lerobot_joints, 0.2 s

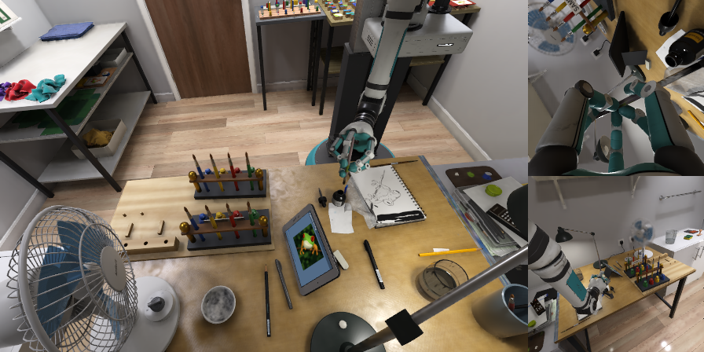R joints 26 50 119 1 -65 -90, 652 -291 154, 87 -44 -23, 45 89 0, 7, tips 0 -7 131, 28 -4 148, 6 12 134, -7 12 134, -29 -6 149. Torso joints 698. Base. Camera 1112 -471 668, -65 -7 -76, -2 100 -7
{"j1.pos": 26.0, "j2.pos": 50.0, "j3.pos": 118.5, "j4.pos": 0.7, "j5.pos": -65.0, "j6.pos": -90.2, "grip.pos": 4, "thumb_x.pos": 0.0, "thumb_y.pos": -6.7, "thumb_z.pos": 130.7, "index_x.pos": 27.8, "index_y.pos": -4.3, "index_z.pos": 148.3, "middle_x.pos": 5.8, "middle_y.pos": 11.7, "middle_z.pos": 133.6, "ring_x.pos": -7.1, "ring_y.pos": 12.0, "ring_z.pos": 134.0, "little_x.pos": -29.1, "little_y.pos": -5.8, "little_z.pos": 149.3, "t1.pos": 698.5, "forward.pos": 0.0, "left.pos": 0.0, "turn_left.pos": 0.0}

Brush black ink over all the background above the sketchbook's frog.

{"j1.pos": 26.1, "j2.pos": 50.7, "j3.pos": 118.9, "j4.pos": 0.5, "j5.pos": -66.1, "j6.pos": -90.1, "grip.pos": 0, "thumb_x.pos": 0.0, "thumb_y.pos": -6.4, "thumb_z.pos": 130.8, "index_x.pos": 25.6, "index_y.pos": 1.0, "index_z.pos": 146.8, "middle_x.pos": 4.3, "middle_y.pos": 5.9, "middle_z.pos": 130.7, "ring_x.pos": -4.4, "ring_y.pos": 6.5, "ring_z.pos": 130.1, "little_x.pos": -25.9, "little_y.pos": 0.8, "little_z.pos": 147.3, "t1.pos": 698.5, "forward.pos": 0.0, "left.pos": -0.1, "turn_left.pos": 0.0}
